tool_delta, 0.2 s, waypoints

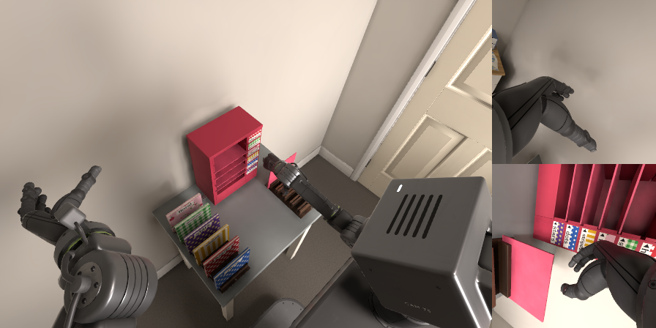R 157 897 688, 38 61 69, -91 12 40, 30, tips 13 18 104, 19 61 105, 5 61 105, -8 34 55, -18 32 50. L -260 345 221, -19 12 97, 95 -21 22, 81, tips 13 10 103, 18 -89 104, 3 -89 105, -11 -90 102, -24 -88 86. Base. Camera 1076, 3 80 60, 100 -4 0

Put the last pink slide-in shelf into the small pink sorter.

R496490528515543537501t500500500m500500500r500500500l500500500 L500500500500500500500 B500500500
